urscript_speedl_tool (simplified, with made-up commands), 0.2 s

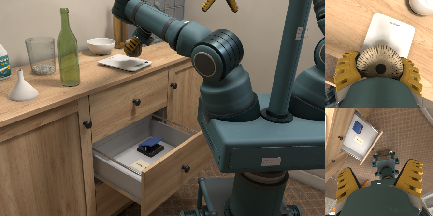R 240 208 1363, 0 100 0, 99 0 11, 87. L -125 404 1458, -52 83 19, 35 0 94, 73. Camera 957, 2 43 90, 100 -4 0

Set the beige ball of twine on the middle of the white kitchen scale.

right: speedl(in_tool([0.000, 0.000, 0.000, 0.00, 0.00, 0.00]), a=5)
right: rq_move(1)
left: speedl(in_tool([0.148, 0.092, 0.157, -0.06, 0.00, 0.11]), a=5)
left: rq_move(68)
